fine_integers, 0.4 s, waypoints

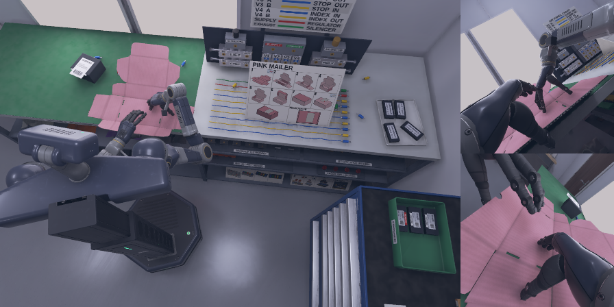R 462 -224 864, 2 2 -100, 50 87 3, 96, tips 15 -13 123, 21 106 124, 4 106 124, -13 107 122, -28 104 102. L 381 -126 906, 58 -50 -64, -48 42 -77, 96, tips 16 16 122, 21 -106 124, 4 -106 125, -13 -107 122, -28 -104 102. Base. Camera -367 -410 2140, 38 -8 -92, -22 -97 -1
46241,-22378,86426,8066,30174,369,9600,1489,-1289,12277,2111,10573,12421,360,10622,12421,-1254,10673,12161,-2816,10439,10221,38078,-12587,90559,-10576,23366,-10889,9600,1586,1603,12170,2110,-10569,12422,400,-10623,12529,-1254,-10686,12156,-2814,-10438,10221,0,0,0

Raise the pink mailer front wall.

46231,-22449,85394,8038,30379,17,9600,1499,-1194,12321,2112,10562,12425,398,10603,12569,-1256,10666,12164,-2816,10434,10224,40788,-13629,94656,-10488,23437,-10913,9071,1436,870,12382,2112,-10566,12424,400,-10619,12530,-1256,-10691,12154,-2816,-10436,10223,10,0,1
